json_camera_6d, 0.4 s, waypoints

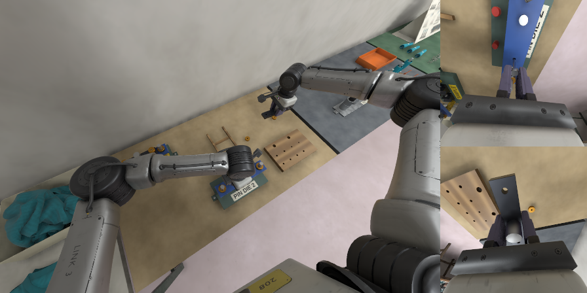R 263 -169 680, 0 46 89, -41 -81 42, 30. L 53 122 548, 0 46 89, 51 77 -39, 12. Base. Head -24 62. Camera 700, 0 -46 -89
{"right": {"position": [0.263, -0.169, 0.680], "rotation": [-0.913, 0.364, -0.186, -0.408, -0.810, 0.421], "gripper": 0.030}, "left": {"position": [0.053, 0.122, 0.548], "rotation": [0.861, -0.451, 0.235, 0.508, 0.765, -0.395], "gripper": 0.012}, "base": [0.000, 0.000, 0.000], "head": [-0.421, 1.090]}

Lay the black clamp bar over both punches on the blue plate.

{"right": {"position": [0.263, -0.171, 0.679], "rotation": [-0.913, 0.364, -0.185, -0.408, -0.810, 0.421], "gripper": 0.000}, "left": {"position": [0.053, 0.124, 0.551], "rotation": [0.861, -0.449, 0.238, 0.509, 0.762, -0.400], "gripper": 0.000}, "base": [0.000, 0.000, 0.000], "head": [-0.421, 1.090]}
